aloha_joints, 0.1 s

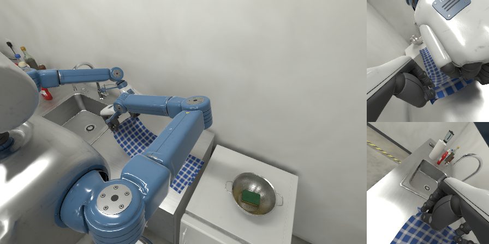R joints 81 3 -108 90 73 -35 12, 565 292 214, -1 0 -100, 12 99 0, 0, tips 19 46 176, 32 64 176, 4 65 176, -14 61 79, -31 60 72. L joints 67 48 -83 82 114 -64 -75, 718 247 213, -1 -1 -100, 12 99 -1, 0, tips 25 -48 176, 33 -69 178, 8 -66 176, -14 -61 80, -31 -60 72. Torso joints 641. Camera -10 -437 1149, 63 29 -72, 45 -89 3
[1.175, 0.840, -1.457, 1.434, 1.982, -1.113, -1.310, 0.00, 0.025, -0.048, 0.176, 0.033, -0.069, 0.178, 0.008, -0.066, 0.176, -0.014, -0.061, 0.080, -0.031, -0.060, 0.072, 1.413, 0.055, -1.886, 1.577, 1.276, -0.607, 0.203, 0.00, 0.019, 0.046, 0.176, 0.032, 0.064, 0.176, 0.004, 0.065, 0.176, -0.014, 0.061, 0.079, -0.031, 0.060, 0.072, 0.641]

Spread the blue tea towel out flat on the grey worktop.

[1.140, 0.836, -1.457, 1.376, 1.990, -1.106, -1.383, 0.00, 0.025, -0.079, 0.164, 0.029, -0.054, 0.171, 0.007, -0.055, 0.169, -0.014, -0.062, 0.079, -0.031, -0.059, 0.072, 1.362, 0.005, -1.901, 1.495, 1.246, -0.576, 0.192, 0.00, 0.025, 0.077, 0.164, 0.029, 0.054, 0.171, 0.007, 0.055, 0.169, -0.015, 0.061, 0.080, -0.030, 0.059, 0.072, 0.641]
